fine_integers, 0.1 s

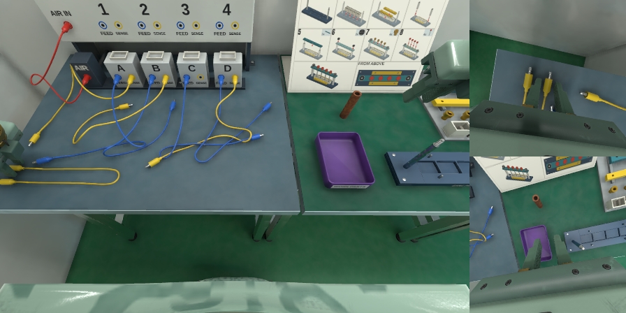R 466 -344 211, 34 0 -94, 0 -100 0, 26. L 419 556 16, 0 34 -94, 100 -2 -1, 26. Base. Head 0 59. Camera 154 0 507, 51 0 -86, 0 -100 0
46555,-34406,21127,-30925,49,-5496,2577,41868,55565,1585,-20491,-20128,-3548,2575,0,0,0,16,10296

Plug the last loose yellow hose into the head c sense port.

46554,-34407,21133,-30924,50,-5498,2577,41888,55565,1543,-20496,-20138,-3547,0,-5,-11,-1,21,10292
